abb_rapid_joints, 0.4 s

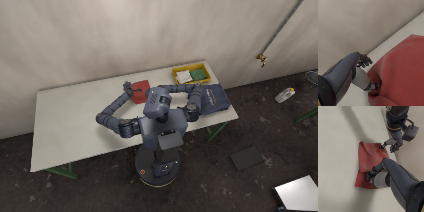R joints 65 37 -88 112 47 -52 21, 480 -26 817, 13 -7 -99, 50 87 1, 0, tips 14 44 123, 22 51 126, 5 50 125, -13 47 122, -27 49 109. L joints 48 36 -67 102 6 -64 68, 624 136 833, 34 0 -94, -94 2 -34, 64, tips 15 -7 125, 21 -86 125, 4 -86 125, -12 -87 122, -28 -89 109. Torso joints 659. Base. Camera -368 184 2170, 47 -18 -87, -28 -96 5
T_ROB_R: MoveAbsJ [65.3,36.6,-88.1,111.6,46.7,-52.0,20.6], vmax, fine, tool0;
T_ROB_R: g_MoveTo 0.0;
T_ROB_R: Set_thumb [14.4,44.4,123.4];
T_ROB_R: Set_index [21.5,51.2,125.8];
T_ROB_R: Set_middle [4.7,50.3,124.6];
T_ROB_R: Set_ring [-12.6,47.2,121.5];
T_ROB_R: Set_little [-27.1,48.9,109.4];
T_ROB_L: MoveAbsJ [47.9,36.4,-66.8,101.7,5.8,-64.3,68.3], vmax, fine, tool0;
T_ROB_L: g_MoveTo 63.9;
T_ROB_L: Set_thumb [15.4,-7.4,124.5];
T_ROB_L: Set_index [21.4,-86.2,125.5];
T_ROB_L: Set_middle [3.6,-86.3,125.2];
T_ROB_L: Set_ring [-12.5,-86.9,121.5];
T_ROB_L: Set_little [-28.0,-89.0,109.3];
Set_torso [659.0];
Set_base [0.0,0.0,0.0];

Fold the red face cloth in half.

T_ROB_R: MoveAbsJ [65.3,36.6,-88.2,111.4,46.8,-52.1,20.4], vmax, fine, tool0;
T_ROB_R: Set_thumb [17.0,58.7,117.4];
T_ROB_R: Set_index [20.0,40.8,121.7];
T_ROB_R: Set_middle [4.8,46.8,122.9];
T_ROB_R: Set_little [-27.0,48.9,109.4];
T_ROB_L: MoveAbsJ [46.6,38.5,-66.7,104.2,5.3,-64.0,68.8], vmax, fine, tool0;
T_ROB_L: g_MoveTo 67.5;
T_ROB_L: Set_thumb [14.6,-3.8,124.5];
T_ROB_L: Set_index [21.3,-85.7,125.5];
T_ROB_L: Set_middle [3.6,-86.5,125.2];
T_ROB_L: Set_ring [-12.4,-86.4,121.5];
T_ROB_L: Set_little [-27.9,-89.0,109.4];
Set_base [0.1,0.0,0.0];
